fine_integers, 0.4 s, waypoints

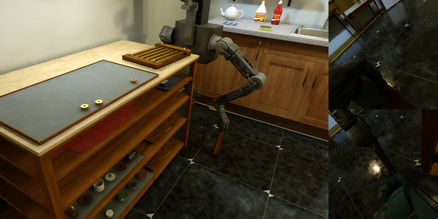R -67 41 415, -74 32 -58, 63 62 -46, 26, tips 15 27 124, 24 67 125, 6 67 125, -10 40 66. L 74 362 268, 1 3 -100, -40 -92 -3, 5, tips 14 -36 124, 23 -56 125, 6 -56 126, -10 -43 56. Base. Camera 1568 891 1295, -70 -51 -50, -61 79 5
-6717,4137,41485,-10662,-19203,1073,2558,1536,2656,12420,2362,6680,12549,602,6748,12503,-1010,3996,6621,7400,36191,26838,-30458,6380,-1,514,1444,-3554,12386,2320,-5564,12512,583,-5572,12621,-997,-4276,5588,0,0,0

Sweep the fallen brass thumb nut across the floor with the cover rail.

-6700,4171,41464,-10659,-19203,1073,2599,1532,2659,12419,2367,6697,12553,599,6683,12551,-1009,3993,6557,9346,38466,30916,-30750,5488,18,0,2007,-7844,9793,1857,-3168,11216,461,-3274,11273,-993,-4192,5641,21,2,0
